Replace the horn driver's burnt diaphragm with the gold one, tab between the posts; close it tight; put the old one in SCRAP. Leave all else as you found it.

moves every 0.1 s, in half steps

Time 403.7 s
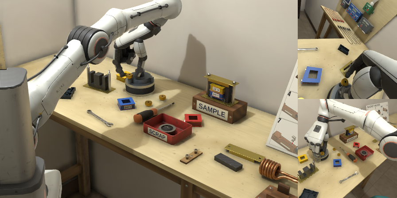C526 R482678675500600501402500521018t521539677i521595678m509561603r486557594l469555584e456618589

hold
Rt500505500i500495500m500501502
R497498497498500499500
Rt500505500i500494500
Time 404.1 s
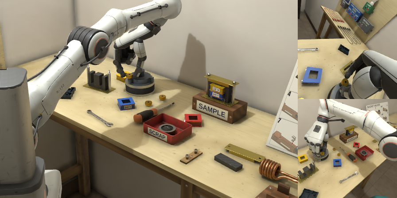C526 R482678675500600500402500521012t521543677i522591678m509562605r486557594l469555584e456619589

R498498499500502500500t500504500i500494500
Rt501500500i501494500
R499498497500502500500t500501500i500498500
R499498497500508500500t501505498i501495498m500500499r500500499
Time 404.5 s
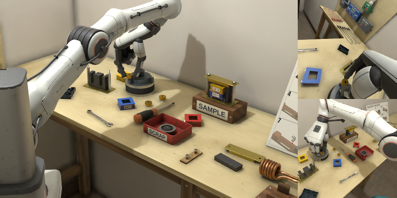C526 R482678675500600500403500523010t521543677i522587679m509562605r486557594l469555584e456619589

R499498497500520500500t501511497i501491497m500500496r500500496l501501497
R499498497500538500500t501514496i502487496m500499495l501501496
R499496497502554501500m500500495r500500496
R501496498503566499500t502513497m500500495r500500496l501501496
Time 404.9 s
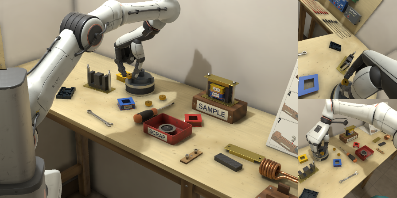C526 R482678675499600498415500552008t520545676i522586678m509562600r486557589l470556580e452607582

R501496498503570499500m500500496r500500496
R499494496504572499500m500500496r500501496l501501497
R499496496504574499500m500500496r500501496l500501497
R499496496503574497500
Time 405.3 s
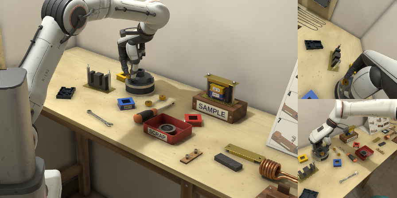C526 R482678675499600499454501589008t521545676i522587678m509562595r487558584l470558576e444590570

R497496497503572497500m500500496r499501496l500501497
R497496497503570497500m500500496l500501497
R497496497503562499500
R497496497503554499500m500501497r500502498l500501498
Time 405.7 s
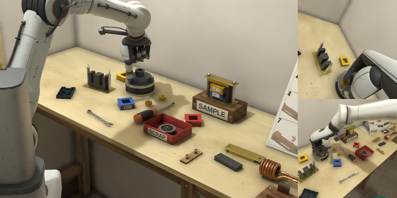C526 R482678675499600499502501600008t520545676i522587678m509562591r486558581l469559573e434581561

R497496497501542498500
R497494497501528496500
R499496497501514496500m500501499r499502499
hold
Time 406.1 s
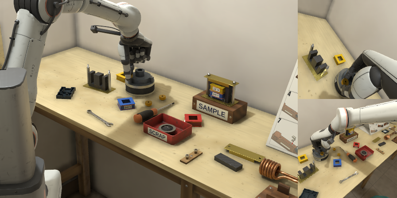C526 R482678675500600500520500598009t521546676i522587678m509564589r486561579l469560572e430579558

hold
R499496497500492500500t503510497i502489496
R499496497500482500500t501505499i500495499
R499496497500466500500t499500500i499500500
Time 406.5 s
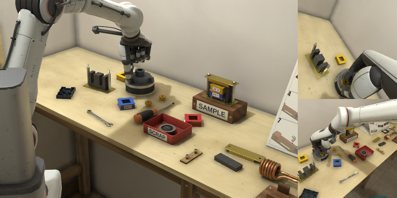C526 R482678675500600500510500599009t522545676i522588678m509564589r485561579l469560572e431579558

R498494499500450500500t499499500i500501500
R498494499500440500500t499498500i500501500
R501496498500432500500t499498500i500502500
R501498498499426502500t500496500i500503500
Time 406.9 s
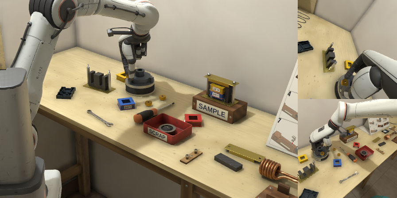C526 R482677675501600500464500593013t521543677i522590679m509564588r485561579l469560572e438584564

R501500498499424502500t500495500i500505500m500498507r501497504l501498505
R501500498497424501500t501497500m500499506r500498504l500498505
R501500498497424501500i499502500m500498511r501497509l500497508
R501500498497426501500m500500505r500499506l500499505
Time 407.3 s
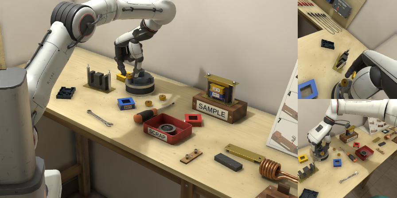C526 R482677675501600501418500558018t521539677i521594679m509562598r486558587l469556579e448597576

R499502497497434503500l500500504
R497502497495444503500m499500503r499500503l501500502
R499504497496458501500m499500503r500500503l501500502
R499504497496474501500r500500503l501500502
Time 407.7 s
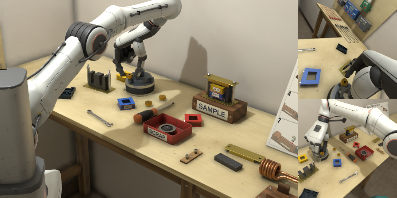C526 R482677675500600501403500524018t521539677i521595679m509562601r486558591l469556582e455615587

R497502495496488501500m500500503r500500503l501500502
R497502497m500500503
Rm500500503r500499502l500499501
Rm500501503l500499501
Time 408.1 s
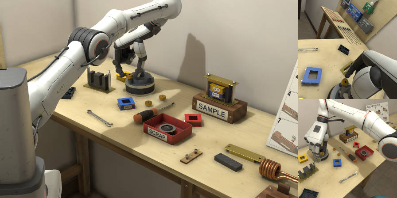C526 R482678675500600500402500520018t521539677i521595679m509561604r486557594l470556584e456620590

hold
Rt500502500i500496499
Rt500505500i501493499
R499496497
Rt500504500i501495500m499500500
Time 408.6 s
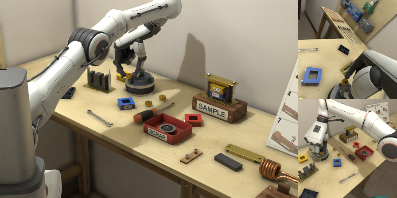C526 R482678675500600499402500520012t522543677i522589678m509562606r486557594l470555585e456620590

R499496497502502501500t500501500i500496500
R499498497i500499500
R499498497501504498500t500506498i500496498m500500498r500501498l501500498
R499498497500514500500t501511497i501491497m501499495r500500496l501501496
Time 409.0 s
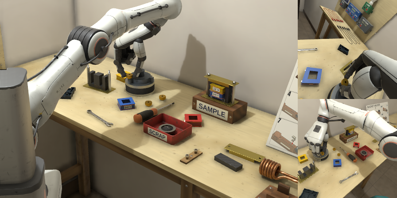C526 R482678675500600500403500522010t521543677i522588678m508562605r486557594l470555584e455618589

R499496497500528500500t501512497i501489497r500500496
R501496498500546500500t501512497m500500495r500500496l501501496
R499496497503562499500m500500495r500500496l501501497
R499496497503570499500r500500496l501501497
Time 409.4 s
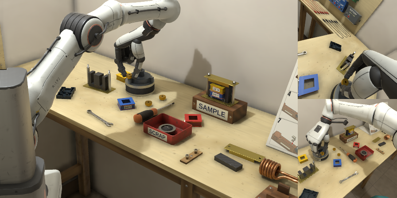C526 R482678675500600498415501552008t521545676i522587678m509562599r486557588l470557579e451604581

R499496497504572499500t502512497m500500496r500501496l500501497
R499496497504572499500m500500496r500501496l500500497
R499496496503572499500m500500496r500501496l500501497
R499496497503572499500m500500496r499501496l500501497
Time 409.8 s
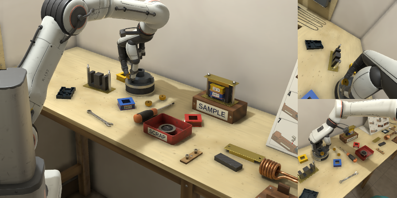C526 R482678675499600498454501589008t521545676i522587678m509562594r486558583l470558575e442589568

R499496497503572497500i502489497m500501496l500501497
R499496497503568497500r499502498l500501498
R497496497503560497500
R497496497503548499500m500501499r500502499
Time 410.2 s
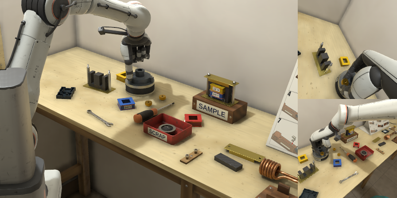C526 R482678675499600499502501600009t521545676i522587678m509563590r486559580l469559573e433581560

R497496497501536498500
R498496499501520498500
R498496499
R499494497501502498500
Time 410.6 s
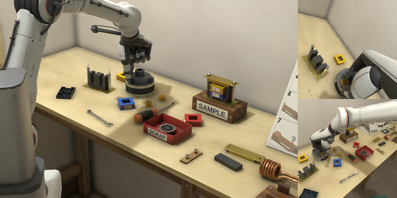C526 R482678675499600500520500598009t521545676i522587678m509564589r486560580l469559572e430579558

hold
R498496499
Rt502510498i501490497
R499496497500494500500t501504499i500496499
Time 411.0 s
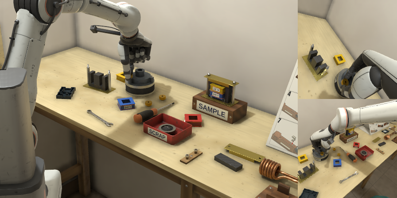C526 R482678675500600500519500598009t521545676i522587678m509564589r486560580l469559572e430579558

R499496497500486500500t500500499i500501500
R499496497498472499500t500499500i500501500
R499496497500454500500t500498500i500502500
R501498498500444500500t500498500i500502500
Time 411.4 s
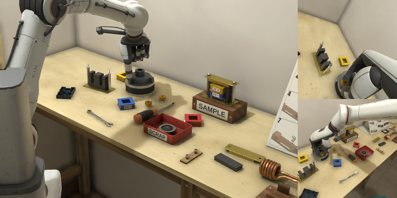C526 R482677675501600500493500600012t521543676i522589678m509564589r486560580l469559572e433581560

R501498498500434500500t500496500i500504500
R501498498499428502500m500497505r500499502l501498505
R501500498499424502500i499503500m500496507r500497509l500498504
R501500498499424502500m499499511r500499507l501497508
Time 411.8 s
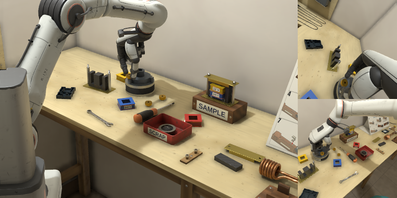C526 R482677675502600501442500581016t521540676i522594678m510560595r486558585l469557576e442589568

R501500498497424501500m499501508r500499504l500499505
R501502498497426501500m500500505r500500503l500500504
R499502497497432503500m500500503r500500503l500500502
R497502495495438503500m500500503r500500503l501500502
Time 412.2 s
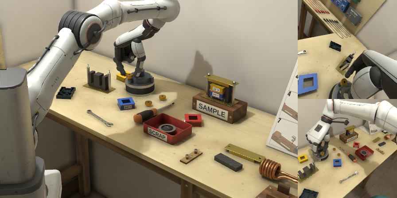C526 R482677675501600502408500540017t521539676i521595678m509561602r486558590l469556582e452605581

R497504497496454501500m500501503r500500503l501500502
R497504497496468501500m500501503r500500503l501500502
R499502496497484501500r500499502l500499502
R499502497497496501500r500499502
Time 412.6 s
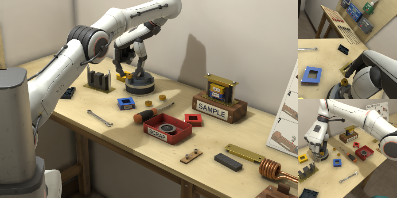C526 R482677675500600501402500520017t521539676i521594678m509561605r486557593l470556584e455618589

hold
R497500497l501500500
hold
hold
Rt500502501i500496500
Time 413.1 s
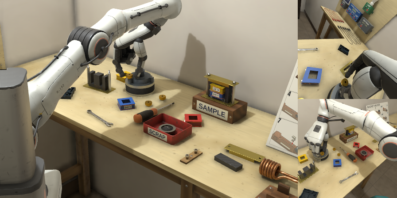C526 R482678675500600500402500521017t521539676i521594678m509562605r486557594l470555585e456619589

Rt500504500i500494500
Rt500505500i500494500
R499498497500502500500t500505500i500494500
Rt500504500i500494500
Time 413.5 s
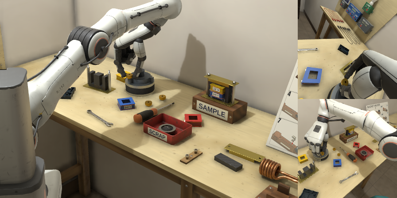C526 R482678675500600500402500521010t521544677i522588679m509562605r486557594l470555585e456619589

R499498497500504500500t501502499i501496499
R499500497500518500500t501506498i501492497m500500498r500500498l500500498
R499498497501534498500t502511497i502489496m500499495r500500496l501500496
R501496498501550498500t502513496i502488496r500500496
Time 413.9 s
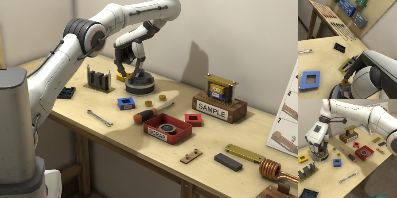C526 R482678675500600499408501538009t520544676i522586678m509561602r486557591l470556582e454612586

R501496498502562501500m500500495r500500496l501501496
R501496496504570501500m500500495r500500496l501501496
R499496496504572499500r500500496
R499494496503572497500t503512497m500500496r500501496l500501497
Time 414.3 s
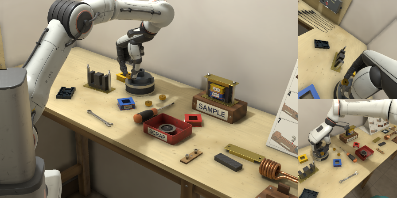C526 R482678675499600499439500579008t520545676i522586678m509561597r487557586l471557578e447595573

R499494496503572497500m500500496r499501496l500500497
R499496497503572499500i501488497m500500496r499501496l500501497
R499496497503572499500m500500496r499501496l500501497
R499494496503566497500
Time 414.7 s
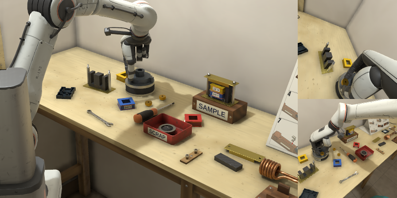C526 R482678675499600499489501599008t520545676i522587678m510562592r486558581l470558574e437584563

R497494495503558497500t504512497m500501497r500502498l500501498
R497496497501544496500
R497496497501532498500i502487496m500502498r500502499l500501499
R499494497501518498500
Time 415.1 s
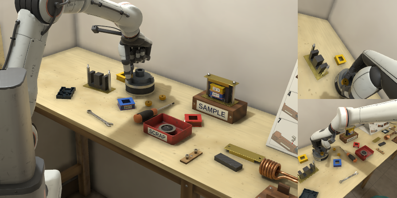C526 R482678675499600500519500598009t521545676i522587678m510563589r486560580l469559572e431579558

Rt503511498r499502499
hold
hold
R499496497500492500500t503509498i502489497
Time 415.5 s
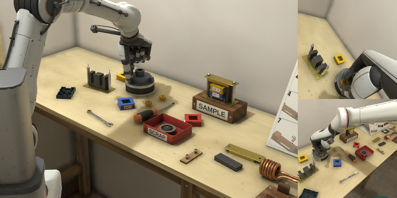C526 R482678675500600500519500598009t521545676i522587678m510564589r485561579l469559572e430579558

R499496497500482500500t501503499i501496499
R499496497500466500500t500499500i500501500r500499500
R499496497501452498500
R499494497500442500500t500498500i500501500
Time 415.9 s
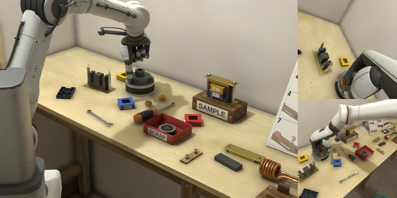C526 R482678675501600500490500600011t521544677i522589679m510564589r486560580l469559572e433581560

R498494499500432500500t500497500i500502500r500501500
R502498501499424502500t500495500i499506500m500499502r500500501l500499501
R501500498499424502500i499505499m500498507r500498506l501498505
R501500498497424501500m500499506r500498505
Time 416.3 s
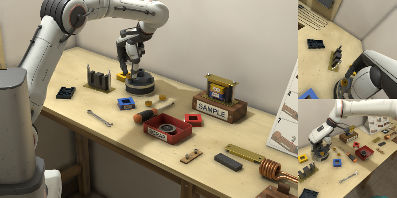C526 R482677675501600501439500579018t521539677i521594678m510562593r486559583l469558575e443590569

R499498497497424501500m499499510r500498509l501498508
R501500498497426501500i500499500m499500506l500499505
R499500497497434501500m499501506r500499506l500500504
R497502497497444501500m500500503l501500502
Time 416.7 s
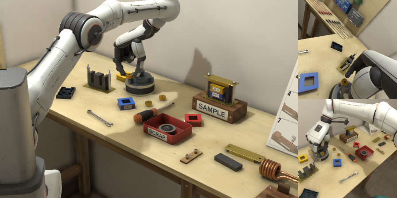C526 R482677675501600502407500537018t521539677i521595678m509562601r486557591l469557581e452606582

R497502497496458501500i500499500m500500503r500500503l501500502
R499504497496474501500m500500503l501500502
R499502497496488501500m500500503l500499502
Rr500500501
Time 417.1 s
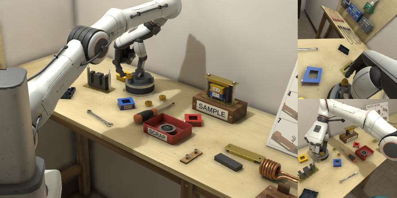C526 R482678675500600500402500520018t521539677i522595678m509561604r486557593l469556584e455618589

Rm500500502
hold
Rl501500500
Rt501501500i500498500
Rt500505500i500495500
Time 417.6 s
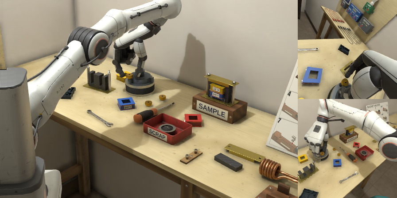C526 R482678675500600500402500520017t521539677i522594678m509561605r486557594l470555584e456619590

hold
R498498499502502501500t500504500i500495500
Rt500504500i500495500
R499498497500502500500t500499500i500495500
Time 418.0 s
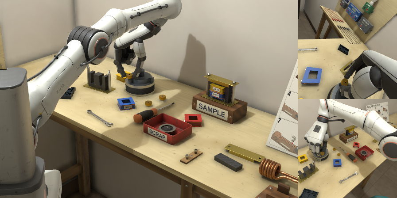C526 R482678675500600500402500521010t521544677i522588678m509561606r486557594l470555584e456619589

R499498497500504500500t500500499i500499500
R499498497500514500500t501505499i501495499m500500499r500500499
R499498497500528500500t501511498i501491497m500500496r500500496l500501497
R499496497500546500500t501513497i502488496m500499495l501501496
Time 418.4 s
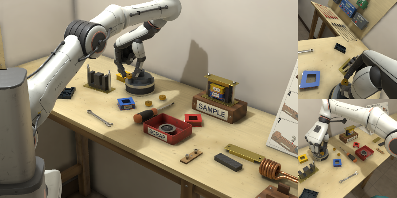C526 R482678675500600499407500536008t521544677i522586678m509562603r486557592l470556583e454613586

R499496497503562499500m500500495r500500496
R499496497503570499500t503513497i502488497m500500495r500500496l501501496
R499494496504572499500m500500495r500500496
R499494496504572499500m500500496r500501496l500501497
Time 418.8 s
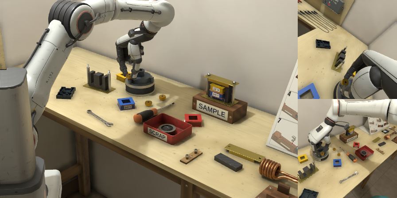C526 R482678675499600499437501578007t520545676i522586678m509562597r486557587l470557578e447595574

R499496496504572499500m500500496r500501496l500501497
R499496497503572499500m500500496r500501496l500501497
R497496497503572499500m500500496r500501496l500501497
R497496497503566497500m500501496r499501497l500501497
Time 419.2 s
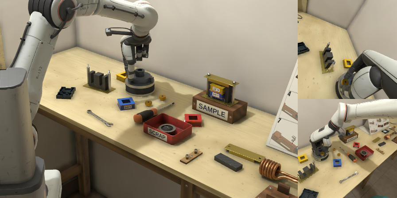C526 R482678675499600499486501599008t521546676i522587679m510562592r486558582l469559574e437584563

R497496497501560496500
R497496497501548498500m500502498r499502498
R497496497503536499500
R497496497501522498500
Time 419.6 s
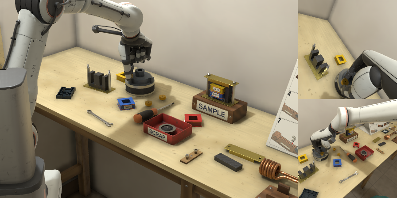C526 R482678675499600500519500598008t520546676i522587679m510564590r485560580l469559573e431579558

R496496499501508498500
hold
hold
R499496497501492498500t502508498i501491497
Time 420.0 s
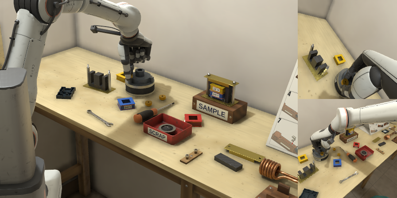C526 R482678675500600500519500598009t520546676i522587679m510564590r485560580l469559573e430579558

R499496497498482499500t500502500i500498500
R499496497498466499500t500499500i500501500
R499494497500452500500t500498500i500501500
R501496498502440501500t500498500i500501500
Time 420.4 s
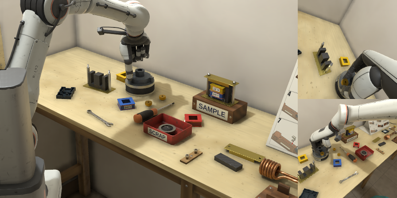C526 R482677675501600500490500600012t521544677i522589679m510564590r485560580l469559573e433581560

R500496500500432500500t500498500i500501500
R500498500499426502500t500494499i500506499m500500503r500499502l500499502
R501498498499424502500t500495500i499505499m499501506r500498506l500499504
R501500496497424501500m499499507r500499505l500498504
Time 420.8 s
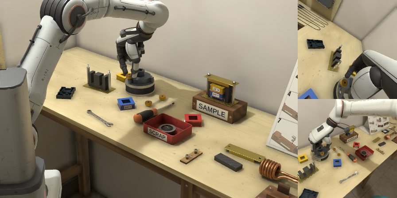C526 R482677675502600501438500579020t520538676i522594678m509564594r486558584l469558575e443590569

R501500498497424501500t501500500m499498510r500499509l501498508
R499502497497428503500t501501500i500499500m500498508r500499507l501498506
R499502497497434503500m500499507r500499507l500500504
R499502497496442501500r500500503l501500502
